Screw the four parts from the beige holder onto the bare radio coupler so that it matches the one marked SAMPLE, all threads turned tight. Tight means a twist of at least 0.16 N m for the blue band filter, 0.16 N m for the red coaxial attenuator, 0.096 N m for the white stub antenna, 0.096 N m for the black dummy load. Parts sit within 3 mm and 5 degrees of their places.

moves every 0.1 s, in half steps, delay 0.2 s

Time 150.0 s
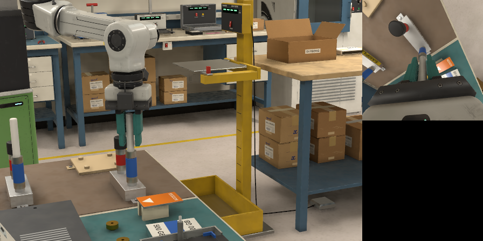C515 R472594551500600500599500511024e413521613

R497498500500384500500
R501498502500384500500
R500498500500386500500e500490497
R500500500500386500500
R500500500500386500500
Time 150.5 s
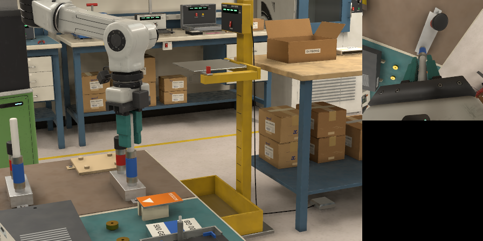C515 R472594551500600500540500591024e413519612

R501500502500384500500e500492497
R500498500500384500500
R497498500500386500500
R498500501500386500500
R501500502500386500500e497490500
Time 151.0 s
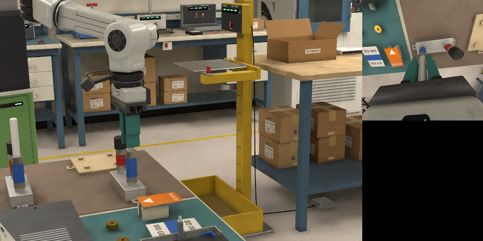C515 R472594551500600500441500581024e413517612

R500498500500386500500
R500498500500384500476
R500500500500384500500
R500500500500400500500e498494501
R500498500500478500500
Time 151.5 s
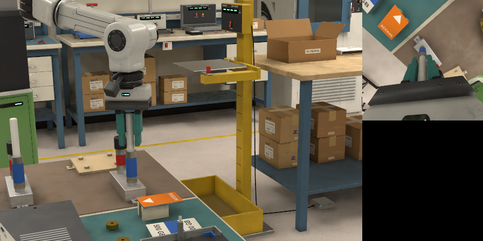C515 R472594551500600500401500489024e413516611

R500498500500562500500
R500498500500606500500e497502502
R500498500500614500500
R500498500500616500500
R500498500498616501500e500502500
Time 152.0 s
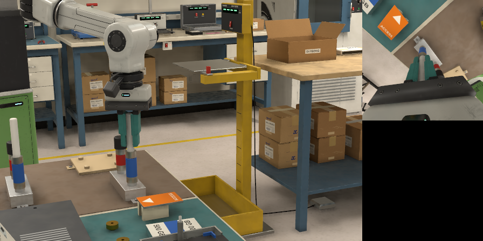C515 R472594551500600500409500542015e413516612

R500498500500614500500
R500498500500614500500
R498498501500614500500e500504500
R498498501500616500500
R498498501500616500500
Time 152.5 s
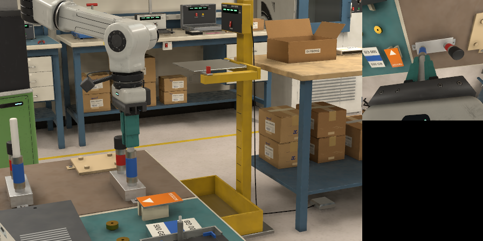C515 R472594551500600500480500598015e413518612

R498498501501614502500e502504503
R498498501501614502500
R498498501500614500500
R500498503500614500500e500506500
R500498503500616500500
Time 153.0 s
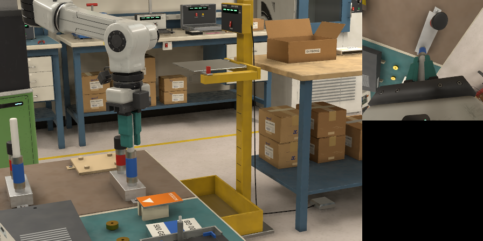C515 R472594551500600500581500559015e413520612

R500498503500616500500e503504500
R500498503502614499500
R500498503502614499500
R500498500500616500500e503506500
R499498498500618500500
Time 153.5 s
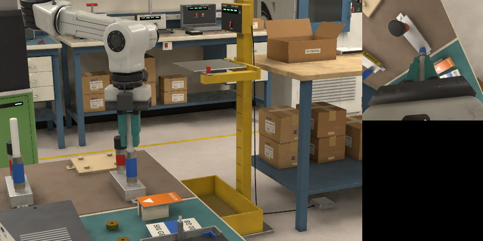C515 R472594552500600500595500470016e413522613

R500500500500618500500
R501500502500618500500e502508503
R500500500500618500500
R497500500500616500500
R498500501500608500500e501508504
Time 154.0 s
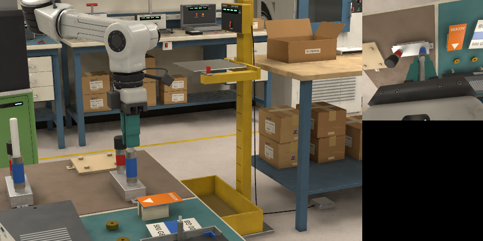C515 R472594551500600500511500401016e414524614

R501500502500570500500
R498500501500530500500
hold
hold
R500500500500500500525
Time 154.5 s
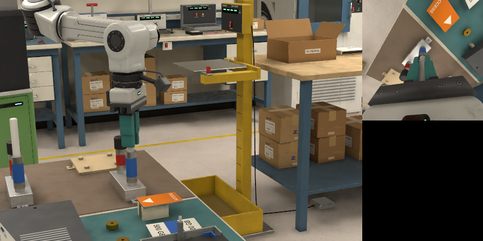C515 R472594551500600500470500404015e414525614

hold
hold
hold
hold
hold
hold
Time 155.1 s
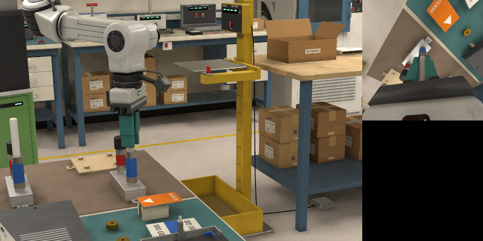C515 R472594551500600500470500404027e414525615

hold
hold
hold
R498498501500454500484
R498498501500408500500
R500498500500388500500e498488494
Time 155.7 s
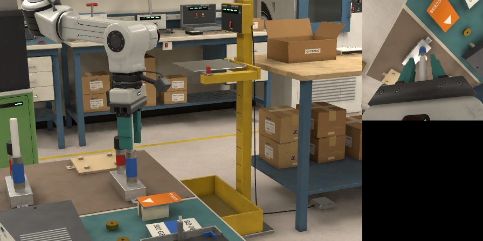C515 R472594551500600500492500400040e414525614

R501500502500386500500
R500500500500386500500
R500498500500386500500e499488496
R500498500500384500500
R498498501500384500476
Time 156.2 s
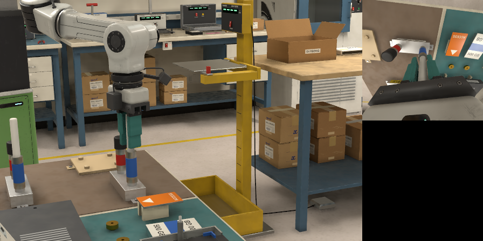C515 R472594551500600500575500434024e413522613

R498500501500386500500e499492496
R500500500500402500500
R500500500500478500500
R500500500500560500500e501502502
R500500500500604500500
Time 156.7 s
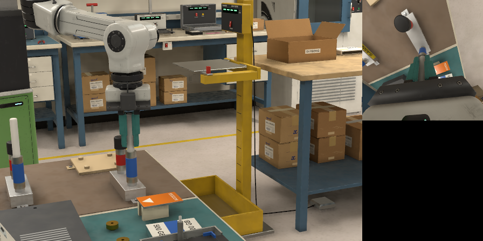C515 R472594551500600500600500499015e413521613

R500500500500616500500
R500500500500618500500e500508503
R500500500500618500500
R500500500500616500500
R501500502500616500500e501510504
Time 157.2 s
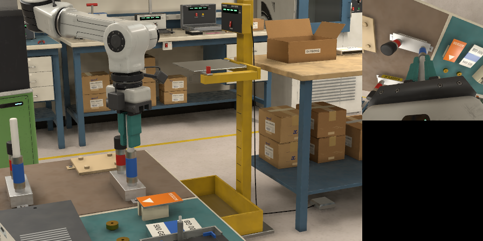C515 R472594551500600500551500414016e414523614

R500500500500618500500
R498500501500610500500
R498500501500570500500
R498500501500528500500
hold
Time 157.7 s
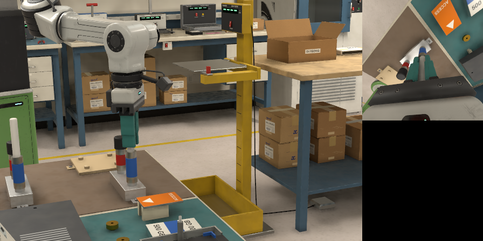C515 R472594551501600500473500404015e414526615

hold
R500500500500502500525
hold
hold
hold
hold
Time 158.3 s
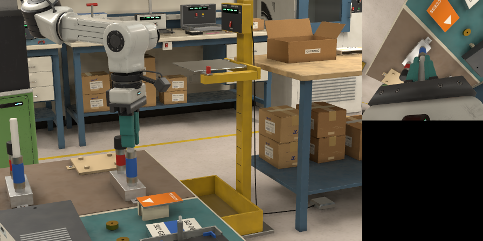C515 R472594551501600500470500404024e414526615

hold
hold
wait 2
Re507512507
Re515526514
Re521530520
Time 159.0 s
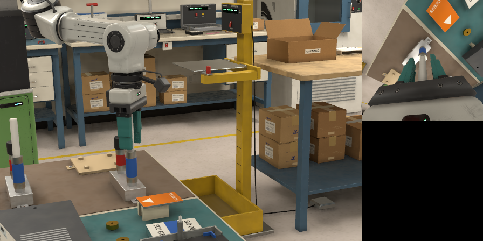C515 R472594551501600500470500405040e415527615

Re523526518
Re524520517
Re527520518
Re527516518
Re527512518
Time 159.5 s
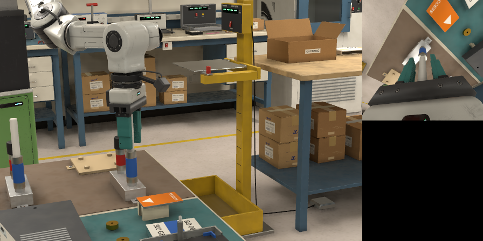C515 R472594551501600500470500405040e421533620

Re529508517
Re529506517
Re529504517
Re529502514
Re529498514
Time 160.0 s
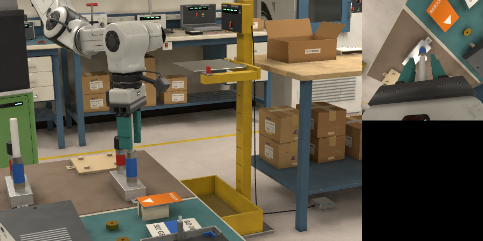C515 R472594551501600500470500405040e428535624

Re528494512
Re527492511
Re527490511
Re526490509
Re523488508
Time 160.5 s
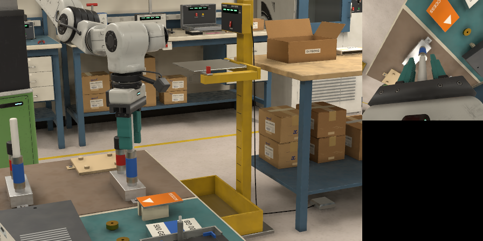C515 R472594551501600500470500405040e435534628

Re522486507
Re521484505
Re519482503
Re517482503
Re516482501
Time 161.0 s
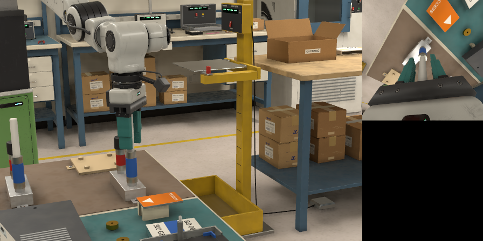C515 R472594551501600500470500405040e440530629

Re513482501
Re513482501
hold
Re509482499
hold
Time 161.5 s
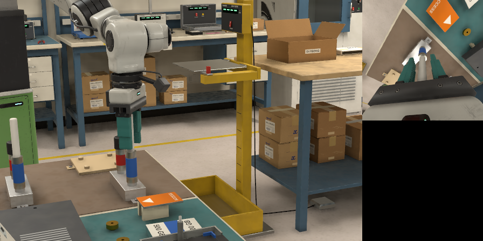C515 R472594551501600500470500405040e444526630

R501490502e510480498
R500472503e515490504
R501442502e521488510
R498412501e525482512
R496396505e528478515
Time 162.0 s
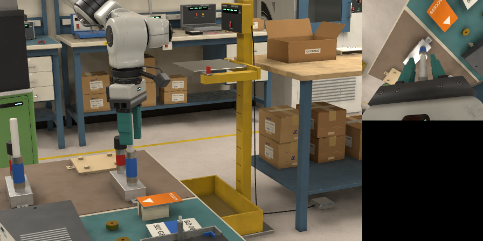C515 R472588551501600500470500405040e447522631

R486398525501500502500e533498533
R475418544
R472450554
R473478548e527528545
R478496538e521518534
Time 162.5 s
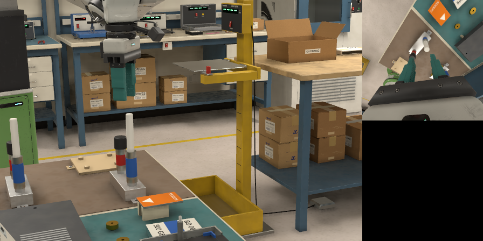C515 R468566559501600500470500405040e456523640

R486500525e514508524
R492500513
R498500504
hold
hold
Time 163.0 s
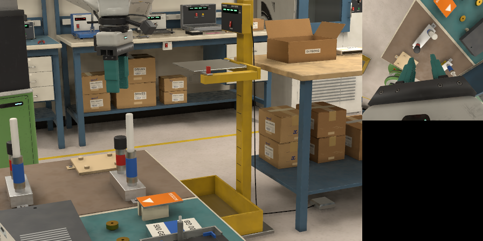C515 R464565565500600500470500405040e459526645

hold
hold
hold
hold
hold
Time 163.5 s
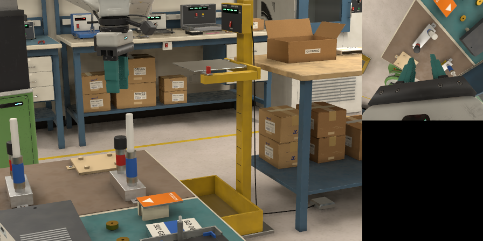C515 R464565564500600500470500405040e459526645

hold
hold
hold
hold
hold
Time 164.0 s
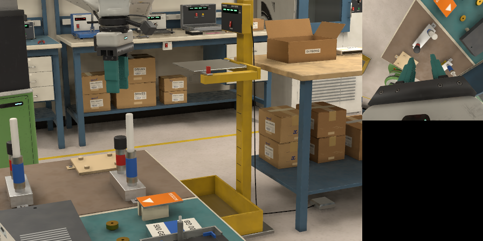C515 R464565564500600500470500405040e459526645

done
